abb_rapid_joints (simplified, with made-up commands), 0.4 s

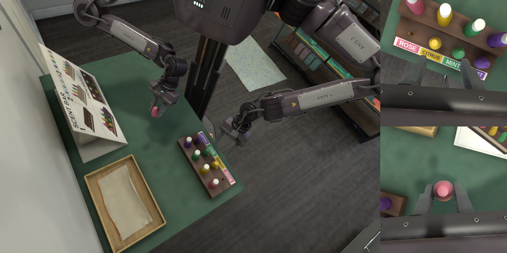R joints 35 38 -104 121 42 -89 72, 322 -78 158, 46 -12 -88, -25 -97 0, 32. L joints 72 73 -124 127 -23 -39 101, 327 231 141, 33 -10 -94, -30 -95 0, 56. Torso joints 913. Base. Camera 745 140 909, -49 -7 -87, -40 90 15
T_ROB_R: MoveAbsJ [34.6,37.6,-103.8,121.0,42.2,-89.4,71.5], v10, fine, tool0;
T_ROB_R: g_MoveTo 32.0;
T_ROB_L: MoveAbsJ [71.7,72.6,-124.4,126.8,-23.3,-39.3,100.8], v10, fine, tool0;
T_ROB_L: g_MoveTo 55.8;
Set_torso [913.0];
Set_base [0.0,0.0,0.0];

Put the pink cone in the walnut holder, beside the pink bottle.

T_ROB_R: MoveAbsJ [32.7,20.3,-95.5,108.2,38.3,-94.7,67.7], v300, fine, tool0;
T_ROB_R: g_MoveTo 22.2;
T_ROB_L: MoveAbsJ [71.7,72.7,-124.4,126.8,-23.2,-39.3,100.8], v10, fine, tool0;
Set_base [0.0,0.3,0.0];
